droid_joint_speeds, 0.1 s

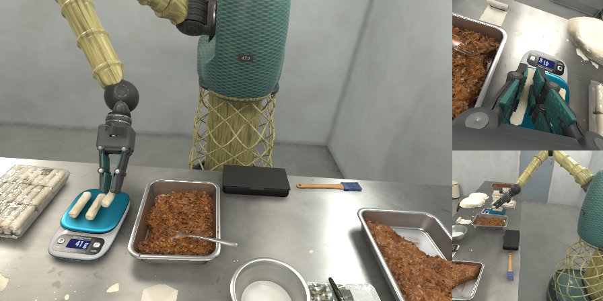R joints 129 44 22 112 34 31 105, 834 -347 107, 71 2 -70, 1 -100 -2, 12. Torso joints 591. Camera 1411 -107 598, -84 4 -54, 0 100 8

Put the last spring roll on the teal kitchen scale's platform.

[0.00, 0.02, -0.01, 0.01, -0.02, 0.00, 0.00, 0.90, -0.001]
